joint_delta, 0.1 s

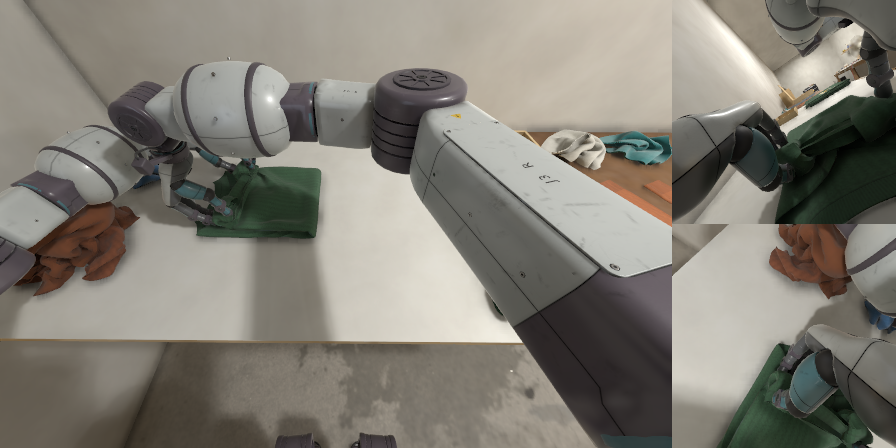R joints 119 -8 -93 76 86 -83 -4, 616 300 48, 0 -55 -83, 4 83 -55, 30, tips 21 32 153, 30 80 156, 5 83 156. L joints 92 49 -61 63 144 -78 -90, 810 283 46, 0 -60 -80, -3 80 -60, 28, tips 21 -34 153, 30 -82 155, 6 -83 155. Torso joints 354. Base. Head 0 52. Camera 235 0 496, 62 0 -79, 0 -100 0

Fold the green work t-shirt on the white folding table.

R500500500500500500500528t500487501i500517499m501514499 L500500500500500500500531t500517500i500484499m500486500 B500500500
